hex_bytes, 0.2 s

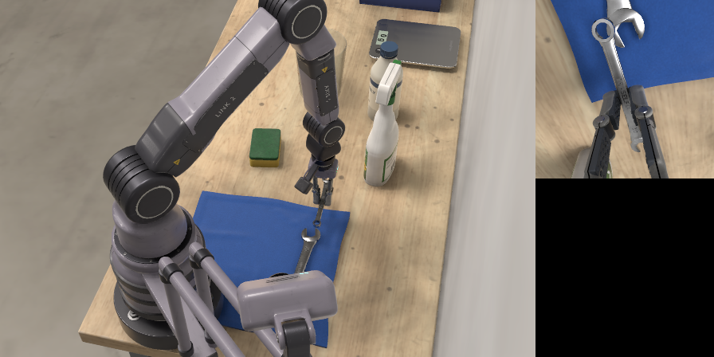R 63 1139 988, 0 100 0, -97 0 23, 10. Camera 1213, -3 74 68, 100 4 0

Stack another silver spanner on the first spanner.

A3A84D82580C80F864FFF
